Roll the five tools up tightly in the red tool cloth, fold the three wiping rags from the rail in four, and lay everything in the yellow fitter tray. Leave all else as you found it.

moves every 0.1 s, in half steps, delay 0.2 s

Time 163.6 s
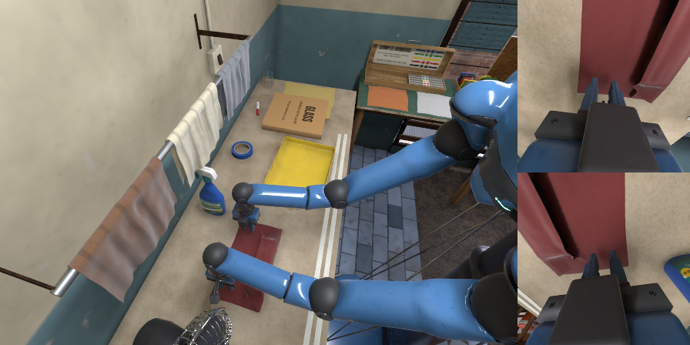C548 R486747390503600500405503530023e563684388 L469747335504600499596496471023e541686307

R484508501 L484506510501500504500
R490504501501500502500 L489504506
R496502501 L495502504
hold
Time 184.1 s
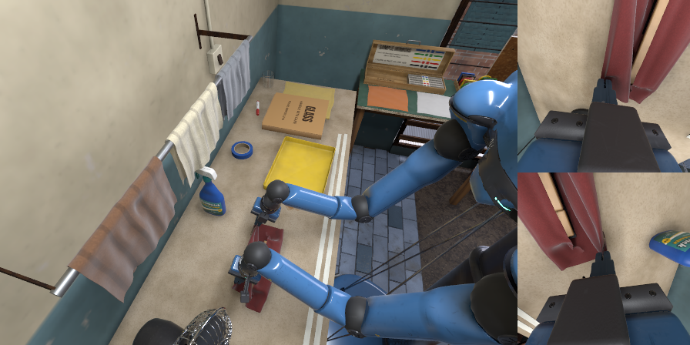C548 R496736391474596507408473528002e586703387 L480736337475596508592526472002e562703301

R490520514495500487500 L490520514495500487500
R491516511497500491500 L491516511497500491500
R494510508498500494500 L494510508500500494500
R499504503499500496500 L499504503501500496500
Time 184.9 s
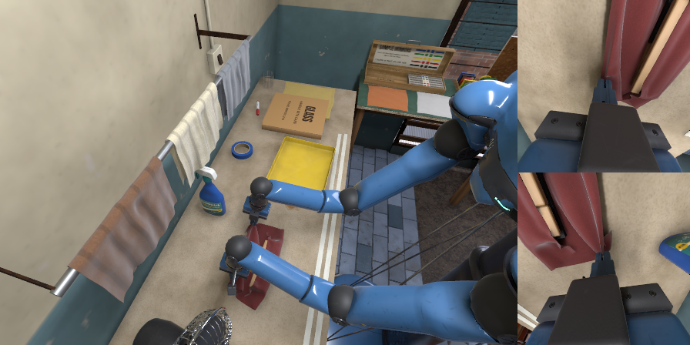C548 R493742395487599504405486529002e579699389 L476741341487599504595513471002e555698305

hold
hold
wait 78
R499502498 L499502498
R499506496499500498500 L499506496499500498500
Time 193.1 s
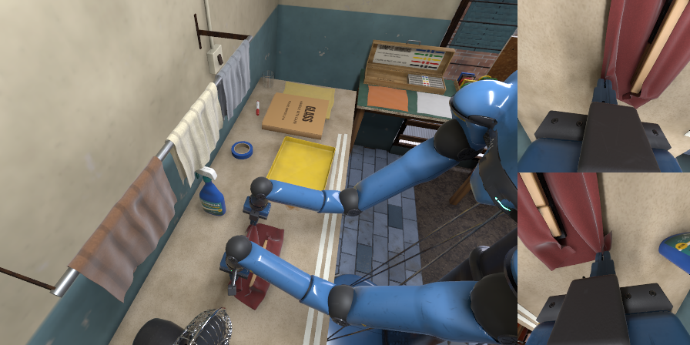C548 R493742395487599504405486529002e579699389 L476742341487599504595514471002e555698305

R497510492499500496500 L497512492499500496500
R496514489498500494500 L496514489498500494500
R495518487500500494500 L495518487498500494500
R495518485500500494500 L493518486498502494500
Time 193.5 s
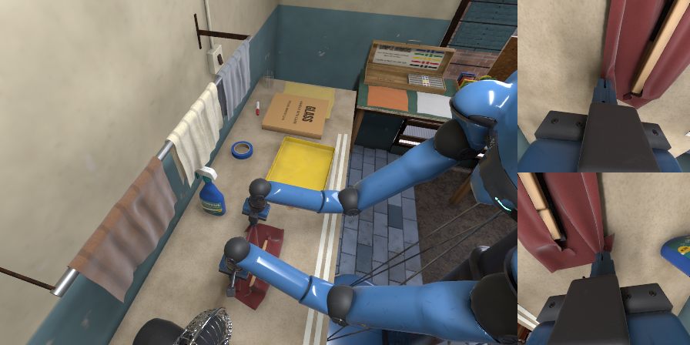C548 R492744394490599503405489529002e577697388 L476744339490599503595511471002e554697305

R495516485498500494500 L495516485498502494500
R495514487498500494500 L495514487498500494500
R494514489498500494500 L494514489498500494500
R492512490498500494500 L492512490498500494500
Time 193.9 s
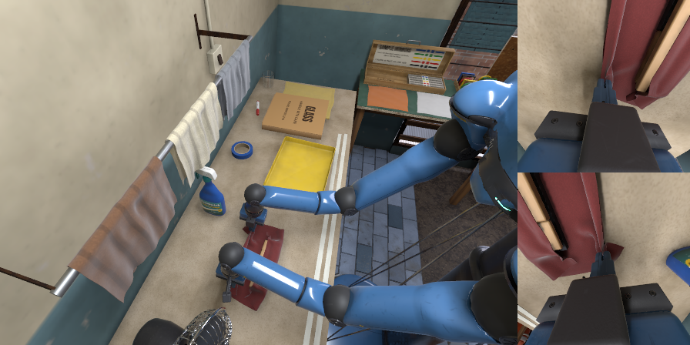C548 R491748391494600502405494529002e574695387 L474748336494600502595506471002e551696304

R490512491498500494500 L490510489498500494500
R488510489499500496500 L490510489499500496500
R489508491499500496500 L489508493499500496500
R490504497 L489504498
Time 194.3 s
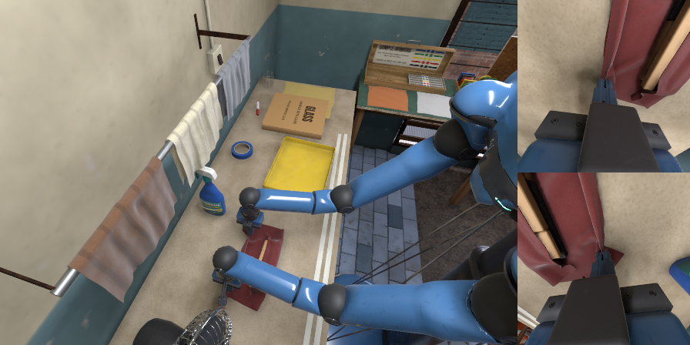C548 R489751388498600501404498529002e570691387 L472751334498600500596502470002e548693304

R490502501 L490502501
R489500504 L489500504
R487500506 L487500505
R486502507 L485500505
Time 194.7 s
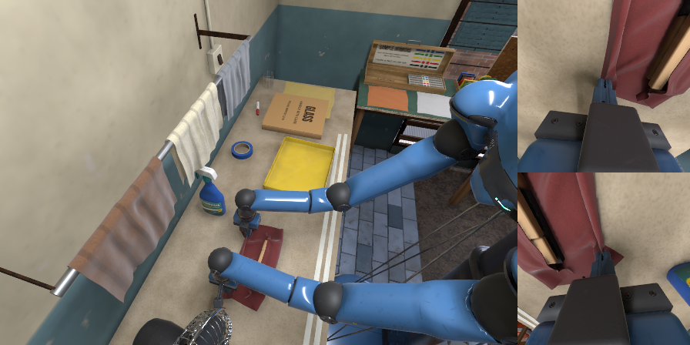C548 R486751388499600500404499529002e567688387 L470751334500600500596500470002e545690305

R486500507 L485500505
R489500506 L489500504
R491500505 L491498503
R493500505 L493498505
